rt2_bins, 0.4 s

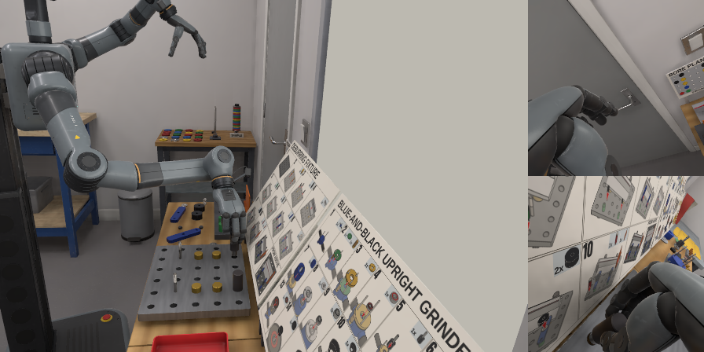R 499 -518 914, -1 -5 -100, -5 -100 5, 16, tips 17 31 123, 25 64 125, 6 64 124, -14 42 57. L 512 33 1384, 0 0 -100, -100 0 0, 96, tips 17 13 122, 29 -106 123, 6 -107 125, -18 -107 121. Base. Camera 159 -1385 1412, 41 85 -32, 91 -42 4

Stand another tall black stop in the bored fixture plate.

0 128 129 121 128 128 128 251 128 128 128 128 128 128 128 128 128 128 128 128 128 128 128 128 128 128 0 128 128 128 128 128 128 128 128 128 128 128 128 128 128 128
